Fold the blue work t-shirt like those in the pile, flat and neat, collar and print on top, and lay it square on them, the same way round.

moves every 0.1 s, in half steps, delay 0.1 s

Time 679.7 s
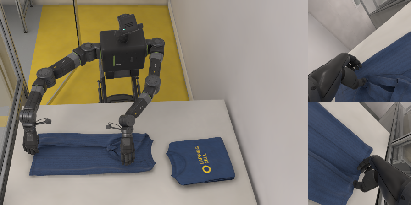C549 R367906505498596527507528404035t515522624i521572625m504572625r487572622l472574609e370855592 L490905489502596473493528596035t515478625i521428625m504428625r488428621l472426609e526861595

R502480504496502499500t500503500i500498500l500498500e494488505 L501476506500506500500
R503476507494504501500t500506499i500497500l500499500 L501470508500508500500e511482498
R501472508493504500500t501513497i500493499m500495499 L500466510502508501500e511478498
R503470510493504500500t500502500i500498500m500499500 L502462511502510501500
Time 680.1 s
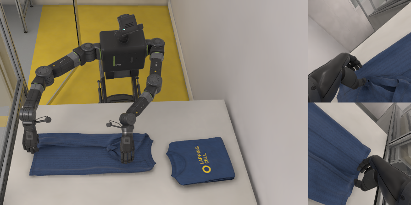C549 R367902505499597525505525403026t515528624i521568625m504570625r487569622l472571609e368853594 L490901489501596473497527596035t515478625i521428625m504428625r488428621l472426609e528859595

R502478511491504499500t500495501i500501500 L499474514504514501500
R501484513490506500500 L498484516507518497500
R501490516490508500500 L496492522510522497500
R503494520490508500500 L495496531512526497500
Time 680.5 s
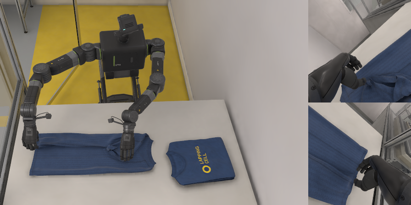C549 R367899506500598519502519402027t515527624i521568625m504569625r487569622l472571609e364852598 L489897491499597476508524597035t515478625i521428625m504428625r488428621l472426609e532856595

R502494524490508500500 L499496539515526496500
R502494528490508500500 L496498546515526496500
R499496532490510500500 L497498555515526496500
R500496534490510500500 L497500562515526496500
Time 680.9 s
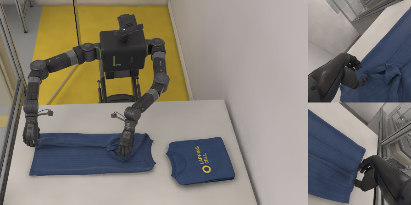C549 R367898510500599512496512401027t515526624i521568625m504569625r487569622l472571609e358853606 L488896499499599486525514596035t515478625i521428625m504428625r488428621l472426609e538856595

R499496539490510500500 L497500569515526496500
R499496539490508500500 L496502574514526495500e543496506
R498496540493508500500 L496502574514524495500
R499496539493506500500 L496502571512522497500
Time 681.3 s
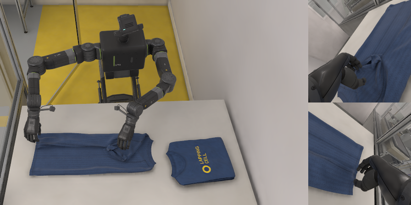C549 R367898517500600505490505401027t515526624i521568625m504569625r487569622l472571609e351854615 L487897513501600495543504590035t515478625i521428625m504428625r488428621l472426609e548856596

R500498534494506501500 L496502564511518498500
R501498530494506501500 L497502555510516497500
R501498523 L499502542507512497500
R500498517497502500500 L498500530506508499500
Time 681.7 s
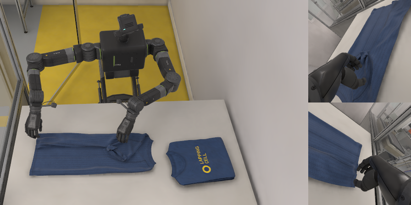C549 R367898523500600500485500401027t515526624i521568625m504569625r487569622l472571609e348855623 L486898525503600502554497584035t515478625i521428625m504428625r488428621l472426609e555856598

L500500517
hold
hold
hold
hold
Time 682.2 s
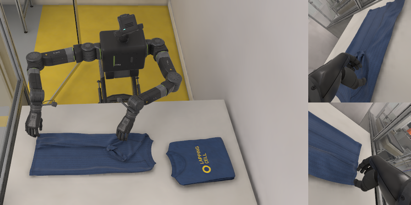C549 R366898525500600500485500401027t515526624i521568625m504569625r487569622l472571609e347855625 L486898528503600504555495583035t515478625i521428625m504428625r488428621l472426609e557857599

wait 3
L500496500
hold
R500496503
hold
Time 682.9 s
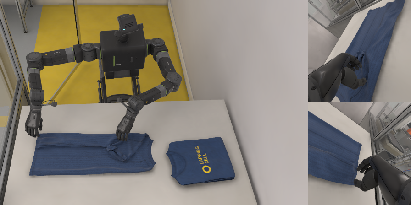C549 R366898525500600500485500401027t515526624i521568625m504569625r487569622l472571609e347855625 L486898527503600504555495583035t515478625i521428625m504428625r488428621l472426609e556856598

L503500502t500496500i500503500m500503500r500502500l500503500
L503508500496502502500t500494500i500505500m500505500r500505500l500505500
L501518496495502504500t500494500i500505500m500505500l500505500
L500522493494502505500t500494500i500505500m500505500r500505500l500505500
L500522493494502505500t500495500i500505500m500505500r500505500l500505500
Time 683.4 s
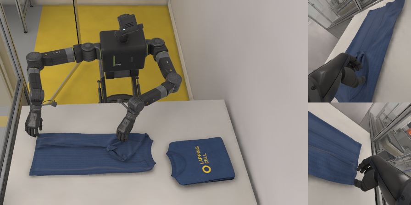C549 R366898525500600500485500401027t515526624i521568625m504569625r487569622l472571609e347855625 L486901526501600502556498583024t515472625i521433625m504433625r488432621l472431609e557858599

L499520492491502506500t500495500i500505500m500505500r500505500l500505500
L499520492491502506500t500495500i500505500m500505500r500505500l501505500
L500518490491502506500t500495500i500505500m500505500r500505500l501505500
L501514488494502505500t500495500i500505500m500505500r500505500l500505500e499512502
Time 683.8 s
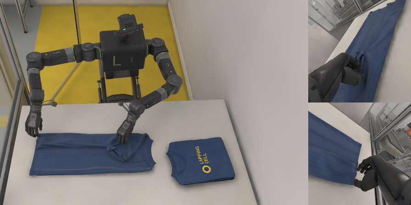C549 R366898525500600500485500401027t515526624i521568625m504569625r487569622l472571609e347855625 L485905524498600496557505582011t515466625i521439625m504439626r488439622l472437609e558862599

L500512490494500505500t500494500i500505500m500505500r500505500l500505500e499508502
L498510489492500504500t500494500i500506500m500505500r500505500l500505500
L498508489491502506500t500494500i500506500m500506500r500505500l500505500
L499504487493502507500t500494500i500506500m500506500r500505500l500505500
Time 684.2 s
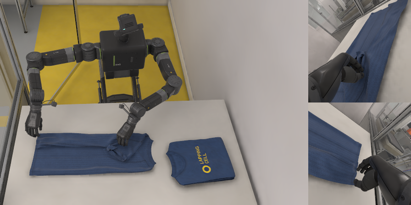C549 R366898525500600500485500401027t515526624i521568625m504569625r487569622l472571609e347855625 L484908521494599491558510581000t515459625i521446626m504446626r488445622l472444609e558864600

L496500485493502507500t500494499i500507498m500506499r500505500l500505500
L491498481492502504500t500492497m500502499r500506500l500505500
L484496481492502504500t502477491i499513495m500507497
L480496480491502506500t504464484i498518492m501509495
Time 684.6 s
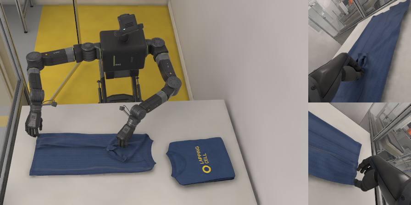C549 R366898525500600500485500401027t515526624i521568625m504569625r487569622l472571609e347855625 L483909517490599487558516579000t514459626i521451625m504451625r488452622l472450609e557867600

L475498480493502507500t505461481i497520490m501510495
L474498478493502507500
L472496477494502505500
L472496477492502504500m499511494
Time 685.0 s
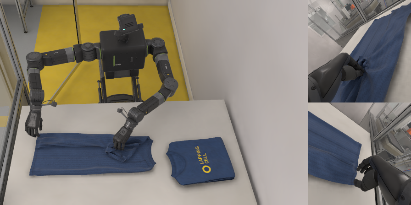C549 R366898525500600500485500401027t515526624i521568625m504569625r487569622l472571609e347855625 L478909512486597482559523578000t514454625i522450626m506450626r488453622l472451609e552868598

L471496479491502506500
L472498477491502506500
L475498477491500506500
L472498477493500507500e462496495
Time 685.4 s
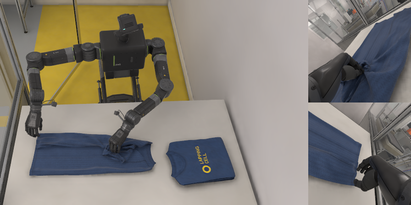C549 R366898525500600500485500401027t515526624i521568625m504569625r487569622l472571609e347855625 L471908507482596477559529575000t512450623i522451625m502451625r488453622l472451609e545870597

L472498477490500507500e460490493
L473496473490500507500e454496496
L473496473490500507500e445504497
L470498473491500509500
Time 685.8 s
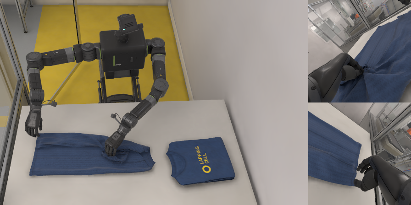C549 R366898525500600500485500401027t515526624i521568625m504569625r487569622l472571609e347855625 L466908502478593472558536573000t512450623i522451625m502451625r488453622l472451609e538869596

L472496474490500507500
L474498478490500507500
L480498480491500506500
L482496484491498506500
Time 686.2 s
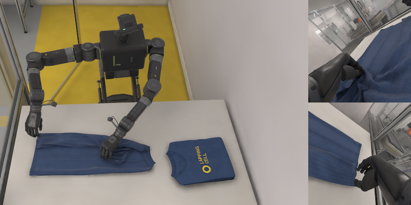C549 R366898525500600500485500401027t515526624i521568625m504569625r487569622l472571609e347855625 L460908496473590466556543571000t512450623i522451625m502451625r488453622l472451609e526871596

L485488487490498507500
L488474489490500507500
L490464493491500506500
L492458497492500504500
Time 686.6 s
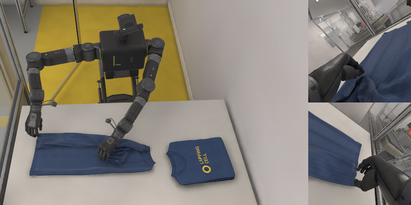C549 R366898525500600500485500401027t515526624i521568625m504569625r487569622l472571609e347855625 L456905492469587461553550568000t512450623i522451625m502451625r488453622l472451609e516870598

L496460499494500505500
L499466502495500504500e508486496
L502480504t503506501i499499500m502498500r500496500l500496500e510490497
Le504496498
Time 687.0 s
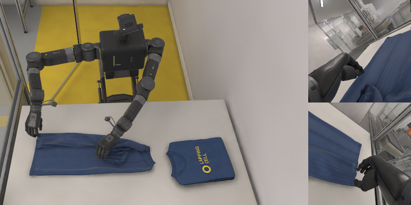C549 R366898525500600500485500401027t515526624i521568625m504569625r487569622l472571609e347855625 L455899491467584457552554566000t512450623i522450625m502451625r488453622l472451609e516867597

hold
Lt502497498i500505498m501501499
Lt501495497m500501499
Lt501500499i500503499m499500500
hold
L504494505i500502499m500499500r500499500
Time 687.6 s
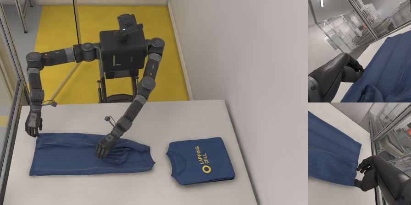C549 R366898525500600500485500401027t515526624i521568625m504569625r487569622l472571609e347855625 L455899491467584457552554566000t514455623i522449626m503450625r488450622l472447609e517867597

L507484507500498500500t501505501i500497501m500495501r499495500l500495500
L512476514503498500500t500515501i501489501m500490501r499487501l499490501
L520468520504496498500t500521501i500486501m499485501r500483501l500483500
L526460526505496496500i500484500m500485500r501488500e566456491
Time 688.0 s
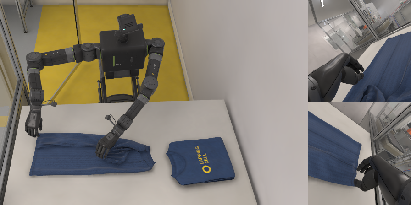C549 R366898525500600500485500401027t515526624i521568625m504569625r487569622l472571609e347855625 L456896492468585458552553567006t514464624i523443626m503443626r487440622l471440610e521866596

L532448531507494497500t501509500i499490499r501493499
L539442538510492497500t501503500r500497499l501497500
L547436544512490494500e573446506
L555434547513490492500m501500500e571450512
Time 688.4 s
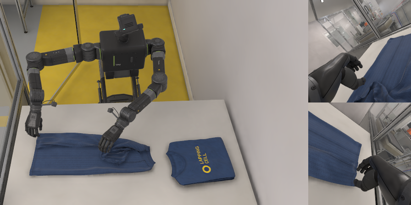C549 R366898525500600500485500401027t515526624i521568625m504569625r487569622l472571609e347855625 L463886498472588460550548572031t514477624i522430626m503430626r488430621l472429609e536855595

L564438551513492492500t501499501i499501500e573452516
L572444557513494492500e576450521
L576454562515498493500t500499500e577456526
L579458562516500492500
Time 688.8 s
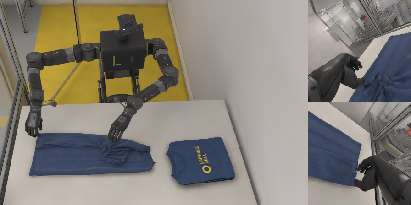C549 R366898525500600500485500401027t515526624i521568625m504569625r487569622l472571609e347855625 L476875508480592466548539578030t515476625i521431626m504431626r487430621l473429610e552845598

L581462561516502492500
L581464561516502492500
L585466564515504493500
L588468566515504493500e567478544
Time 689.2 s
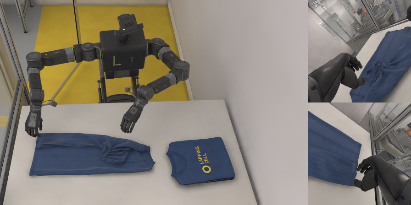C549 R366898525500600500485500401027t515526624i521568625m504569625r487569622l472571609e347855625 L493868520485596475551529581030t515476624i521431626m504431626r487430621l473429610e567838605

L591470566516502492500
L592472567514502491500
L594476568514502491500
L597480568516502492500
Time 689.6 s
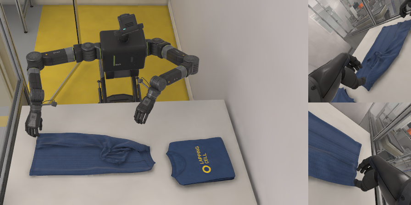C549 R366898525500600500485500401027t515526624i521568625m504569625r487569622l472571609e347855625 L511863533490598484553519583030t515476624i521431626m504431626r487430621l473429610e581834615

L595482566515504493500e555494557
L592484564515504493500
L582488557512502494500
L575492550509502494500
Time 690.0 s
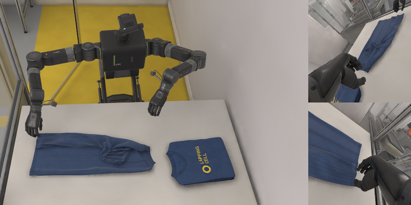C549 R366898525500600500485500401027t515526624i521568625m504569625r487569622l472571609e347855625 L530861546496600493554508584030t515476624i521431626m504431626r487430621l473429610e593834626

L563494543508502496500
L553494536508502496500
L540496529
L531498522504500498500
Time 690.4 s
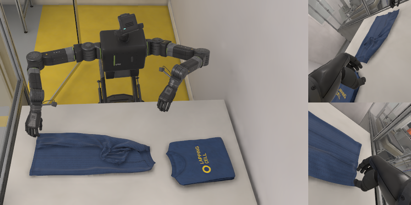C549 R366898525500600500485500401027t515526624i521568625m504569625r487569622l472571609e347855625 L542860554499600498555502583030t515476624i521431626m504431626r487430621l473429610e599835634

L518498513
hold
hold
hold
hold
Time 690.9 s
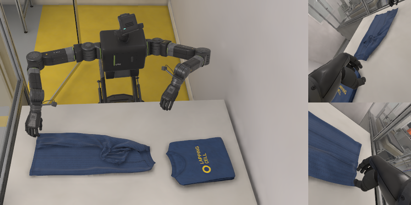C549 R366898525500600500485500401027t515526624i521568625m504569625r487569622l472571609e347855625 L545860556499600500555501583030t515476624i521431626m504431626r487430621l473429610e601836637

R503496502
R507496500 B501500498
R511496498500498500500 B502500495
R517498497 B503500493
R521498495500496500500 B504500491
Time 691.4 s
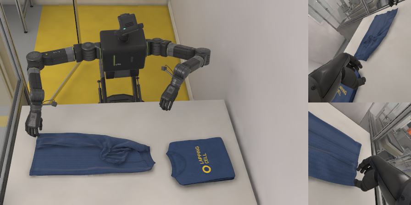C549 R366898525500600500485500401027t515526624i521568625m504569625r487569622l472571609e347855625 L544860555499600500556501583030t515476624i521431626m504431626r487430621l473429610e601836635

R526496494500494500500 B505500489
R530496492500494500500 B506500487
R535498493500494500500 B507500485
R539498491500492500500 B508500483
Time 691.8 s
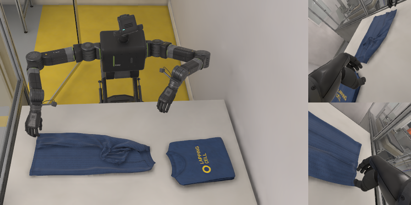C549 R366898525500600500485500401027t515526624i521568625m504569625r487569622l472571609e346855624 L540860551499600500558501581030t515476624i521431626m504431626r487430621l473429610e600836629

R541496491500492500500 B509500481
R544496490500492500500 B509500480
R547496490500490500500 B510500479
R550498489498490499500 B510500479
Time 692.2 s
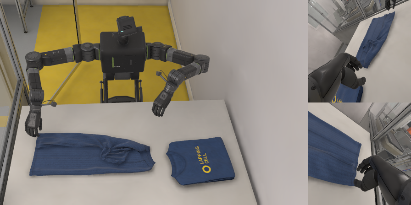C549 R366898525500600500484500401027t515526624i521568625m504569625r487569622l472571609e345855624 L533860543499600500563501578030t515476624i521431626m504431626r487430621l473429610e597836618

R551498488498490499500 B510500478
R552496486500490500500 B510500477
R551496488500490500500 B511500476
R552498486500490500500 B511500477
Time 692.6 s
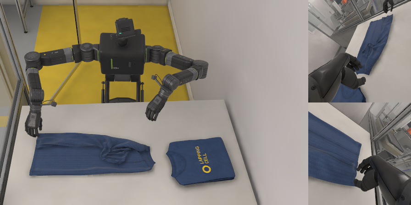C549 R366898525501600500484500401027t515526624i521568625m504569625r487569622l472571609e344855624 L524860535499600500568501573030t515476624i521431626m504431626r487430621l473429610e594836606

R551498488500490500500 B510500477
R551496488500490500500e509492477 B510500478
R549496491499490502500 B510500478
R547496487499490502500 B509500479
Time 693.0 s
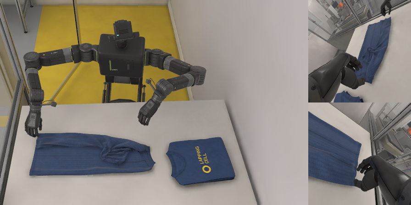C549 R366898525501600500484500401027t515526624i521568625m504569625r487569622l472571609e343854624 L515860528499600500573501568030t515476624i521431626m504431626r487430621l473429610e589836593

R545496488500492500500 B509500480
R543496489500492500500 B509500482
R539498491500492500500 B508500483
R535498493500494500500 B507500485
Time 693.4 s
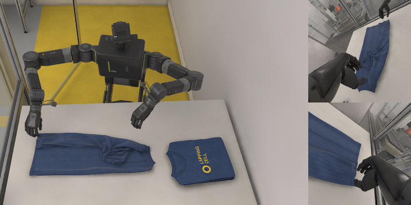C549 R366898525500600500484500401027t515526624i521568625m504569625r487569622l472571609e342854623 L506860521499600500577501563030t515476624i521431626m504431626r487430621l473429610e584836582

R531496495498494499500 B506500486
R526496494 B505500489
R521498495500496500500 B504500491
R517498497 B503500493
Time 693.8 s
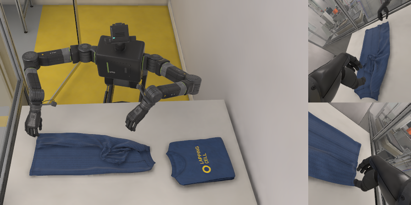C549 R366898525500600499484499401027t515526624i521568625m504569625r487569622l472571609e341854623 L500860518499600500580501560030t515476624i521431626m504431626r487430621l473429610e580836575

R511498498500498500500 B502500495
R507498500
hold
hold
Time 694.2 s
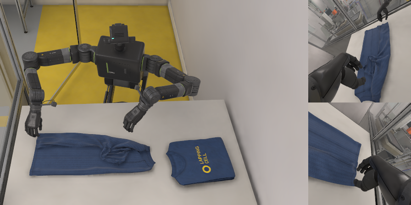C549 R366898525500600500484500401027t515526624i521568625m504569625r487569622l472571609e341854623 L498860516499600500581501559030t515476624i521431626m504431626r487430621l473429610e579836573

hold
Li500501500m500502499
L498502496500498500500t500498500r500503500l500503500
L494508488500494500500t501492498i500505499m500503499
L488516479500488500500t500499500i500501500m500500501
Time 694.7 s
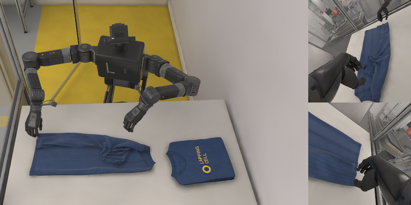C549 R366898525500600500484500401027t515526624i521568625m504569625r487569622l472571609e341854623 L498860516499600500580501559028t515475624i521432626m504432625r487431621l473429610e579836572

L484522471500486500500t501493499i500504499m500502500
L480530463500482500500t500502501i500499500m500501500
L477536456500478500500t500498500i500502500
L474544454500474500500t499503501i500499501
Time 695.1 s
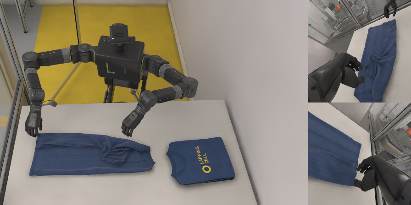C549 R366898525500600500484500401027t515526624i521568625m504569625r487569622l472571609e341854623 L494865510499600500574500567020t516470624i521435625m504434625r487433621l473431610e575836569

L475548452498472499500
L476552455498472499500i500499500e463508476
L479554458498472499500t500501500e465504480
L481556462499472502500
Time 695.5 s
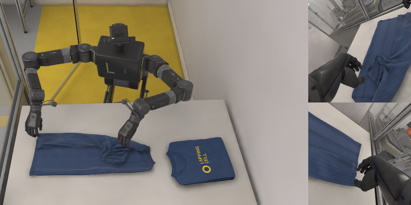C549 R366898525500600500484500401027t515526624i521568625m504569625r487569622l472571609e341854623 L489875501500600500561500579023t515472625i521434626m504434625r487433621l473431610e568838565

L483556465499472502500
L487556471500472500500
L487556473498472499500
L491552479498476499500
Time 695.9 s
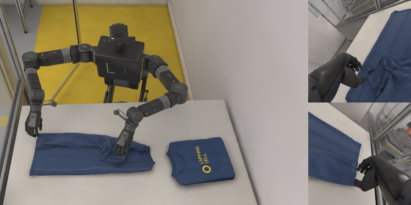C549 R366898525500600500484500401027t515526624i521568625m504569625r487569622l472571609e341854623 L485886493500600501544500590024t515473624i521434625m504434625r487433621l473431610e561840561

L493550483498480499500
L495544486499484502500
L495544489499488502500
L499540492500492500500e483512493
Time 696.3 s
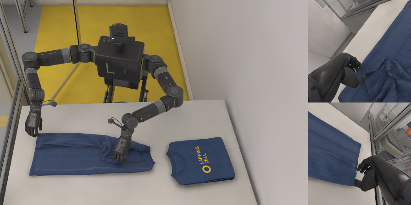C549 R366898525500600500484500401027t515526624i521568625m504569625r487569622l472571609e341854623 L483897489500600500531500595024t515473624i521434625m504434625r487433621l473431610e556844558

L499536494500494500500
L499528494500494500500
L500526497500496500500
L501520498500496500500
